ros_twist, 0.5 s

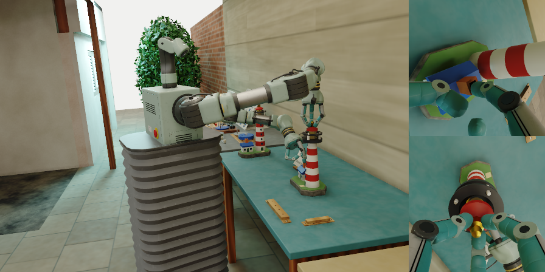R 588 -221 318, 0 1 -100, -36 93 1, 11, tips 0 -14 147, 10 8 146, -10 8 147. L 618 -130 120, -6 -75 -66, -5 -66 75, 9, tips 0 0 147, 16 -10 108, -16 -9 109. Base. Camera -413 -1356 643, 38 89 -23, 91 -41 -7

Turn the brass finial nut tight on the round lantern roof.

right_twist: {linear: {x: 0.000, y: 0.000, z: 0.000}, angular: {x: 0.00, y: 0.00, z: 0.00}}
right_gripper: {position: 0.021}
right_thumb: {thumb_x: 0.000, thumb_y: -0.041, thumb_z: 0.016}
right_index: {index_x: 0.049, index_y: 0.018, index_z: 0.023}
right_middle: {middle_x: -0.037, middle_y: 0.041, middle_z: 0.023}
left_twist: {linear: {x: 0.000, y: 0.000, z: 0.000}, angular: {x: 0.00, y: 0.00, z: 0.00}}
left_gripper: {position: 0.015}
left_thumb: {thumb_x: 0.000, thumb_y: 0.000, thumb_z: 0.000}
left_index: {index_x: 0.000, index_y: 0.000, index_z: 0.000}
left_middle: {middle_x: 0.000, middle_y: 0.000, middle_z: 0.000}
cmd_vel: {linear: {x: 0.000, y: 0.000}, angular: {z: 0.000}}
